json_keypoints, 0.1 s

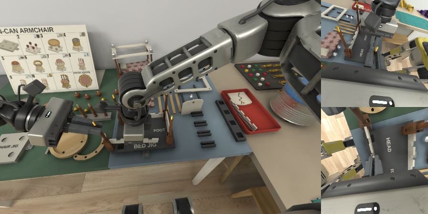R 324 53 59, 0 14 -99, 100 -2 0, 4. L 325 144 139, -1 -88 -47, -100 1 0, 8. Base. Head -6 49. Camera 118 -9 443, 66 -7 -75, -11 -99 0
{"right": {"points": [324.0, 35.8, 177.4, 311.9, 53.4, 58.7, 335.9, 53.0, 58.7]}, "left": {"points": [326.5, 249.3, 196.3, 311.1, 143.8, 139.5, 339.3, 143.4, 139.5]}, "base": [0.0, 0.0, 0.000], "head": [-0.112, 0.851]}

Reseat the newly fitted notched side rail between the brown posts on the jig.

{"right": {"points": [323.4, 37.7, 175.7, 314.2, 53.4, 56.7, 334.2, 53.1, 56.8]}, "left": {"points": [326.8, 251.8, 192.3, 315.3, 145.8, 136.4, 335.5, 145.5, 136.4]}, "base": [0.0, 0.1, 0.000]}
